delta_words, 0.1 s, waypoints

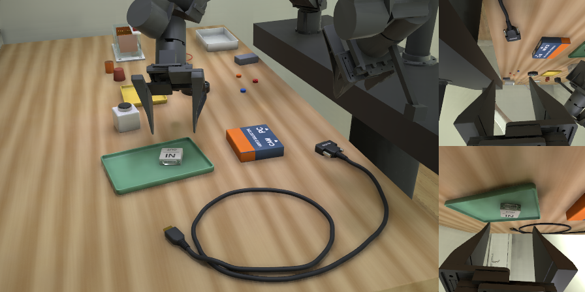R -93 411 823, 1 70 -71, 100 -2 -1, 75. L 221 320 773, -25 68 69, -92 6 -39, 60. Camera 1230, -1 48 88, 100 2 0

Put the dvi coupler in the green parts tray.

R left 10 up 60 away 40 tipnear 1 tipleft 1 L right 1 down 1 tipaway 1
